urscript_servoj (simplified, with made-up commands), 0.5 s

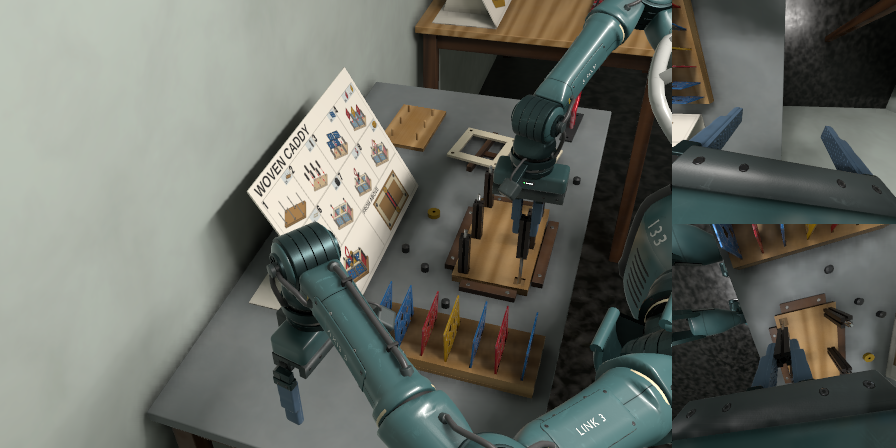R joints 129 28 -115 121 -62 70 -21, 338 -81 143, 0 0 -100, 98 20 0, 18. L joints 130 70 -113 98 105 -103 27, 417 399 215, 0 0 -100, 0 100 0, 110. Torso joints 278. Base. Camera 31 855 954, 46 -62 -63, -83 -55 -8
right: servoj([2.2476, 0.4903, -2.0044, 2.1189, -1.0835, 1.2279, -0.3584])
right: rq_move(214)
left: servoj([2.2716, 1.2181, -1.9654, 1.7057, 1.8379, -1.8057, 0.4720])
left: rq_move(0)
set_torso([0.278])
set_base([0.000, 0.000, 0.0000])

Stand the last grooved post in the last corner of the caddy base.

right: servoj([2.1374, 0.4521, -2.0953, 2.1532, -1.2497, 1.1065, -0.2801])
right: rq_move(255)
